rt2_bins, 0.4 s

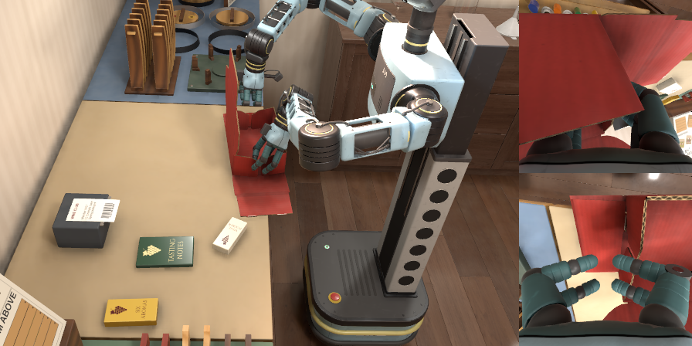R 479 -160 888, 12 1 -99, -12 99 0, 15, tips 19 -16 108, 19 16 108, -19 15 108, -19 -15 108. L 447 106 856, 44 34 -83, -21 94 27, 0, tips 18 9 129, 19 -5 127, -19 -1 124, -19 11 130. Base. Camera 518 1216 1803, -5 -75 -66, -100 2 5

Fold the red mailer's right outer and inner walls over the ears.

0 126 139 114 128 128 128 220 128 128 128 128 128 129 128 129 129 128 127 129 128 128 128 128 128 128 255 128 128 128 128 128 128 128 128 128 128 128 128 128 128 128
